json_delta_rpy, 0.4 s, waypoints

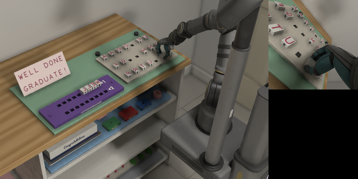R 503 -150 38, 0 0 -100, 100 3 0, 24, tips 13 21 104, 18 57 105, 3 57 105. Base. Camera -519 987 1146, 55 -51 -66, -66 -75 3

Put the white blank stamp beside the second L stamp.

{"arm": {"position": {"x": 0.7, "y": -0.2, "z": 10.8}, "grip": 0.12, "thumb": {"thumb_x": 0.9, "thumb_y": 7.5, "thumb_z": -2.0}, "index": {"index_x": -1.1, "index_y": -5.3, "index_z": -1.1}, "middle": {"middle_x": 0.1, "middle_y": -2.5, "middle_z": -0.4}}, "base": {"forward": -0.1, "left": -0.1, "turn_left": 0.0}}
